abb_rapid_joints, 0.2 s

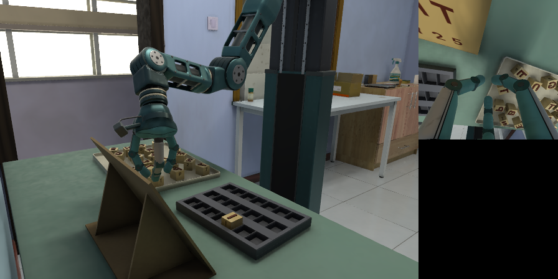R joints 1 30 74 32 -87 114, 572 38 68, 1 -8 -100, -39 -92 7, 33, tips 0 -16 153, 14 8 152, -37 21 153. Torso joints 701. Base. Camera 960 600 332, -69 -68 -27, -70 71 1
MoveAbsJ [1.0,29.7,73.9,32.1,-87.1,114.1], vmax, fine, tool0;
g_MoveTo 33.0;
Set_thumb [0.0,-16.1,152.6];
Set_index [13.8,7.9,152.2];
Set_middle [-36.7,21.2,152.9];
Set_torso [700.7];
Set_base [0.0,0.0,0.0];

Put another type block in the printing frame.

MoveAbsJ [9.2,31.3,70.5,33.7,-91.9,103.3], vmax, fine, tool0;
g_MoveTo 32.9;
Set_thumb [0.0,-16.0,151.7];
Set_index [13.9,7.8,152.7];
Set_middle [-36.7,20.9,153.0];
Set_base [0.1,0.0,0.0];
